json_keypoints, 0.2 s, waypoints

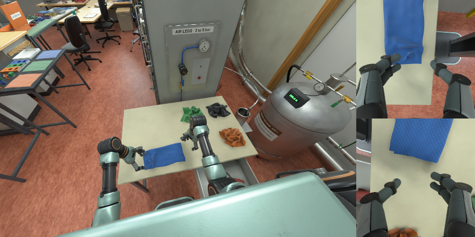R 460 -164 849, -1 10 -99, 95 31 2, 62, tips 0 -40 145, 12 39 146, -12 39 146. L 402 135 875, -3 -38 -92, -100 0 3, 62, tips 0 40 146, 12 -39 147, -12 -39 147. Base. Head -12 52. Camera 126 -15 1579, 60 -13 -79, -21 -98 0
{"right": {"points": [460.8, -176.2, 968.1, 421.0, -176.5, 847.8, 498.5, -151.1, 849.8], "thumb": [0.0, -39.9, 145.4], "index": [11.5, 38.8, 146.3], "middle": [-11.5, 38.7, 146.3]}, "left": {"points": [405.9, 180.5, 985.7, 361.5, 134.8, 876.1, 443.2, 135.0, 873.5], "thumb": [0.0, 39.9, 145.5], "index": [11.5, -38.7, 146.6], "middle": [-11.5, -39.2, 146.6]}, "base": [0.0, 0.0, 0.000], "head": [-0.209, 0.909]}

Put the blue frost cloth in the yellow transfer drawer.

{"right": {"points": [461.3, -166.7, 970.2, 425.8, -166.3, 848.5, 499.1, -129.6, 854.9], "thumb": [0.0, -40.1, 145.4], "index": [11.5, 39.1, 146.3], "middle": [-11.5, 39.6, 146.3]}, "left": {"points": [405.9, 180.4, 985.7, 361.3, 134.6, 876.1, 443.4, 134.8, 873.5], "thumb": [0.0, 39.7, 145.5], "index": [11.5, -39.0, 146.6], "middle": [-11.5, -38.8, 146.8]}, "base": [-0.1, -0.1, 0.000], "head": [-0.206, 0.909]}
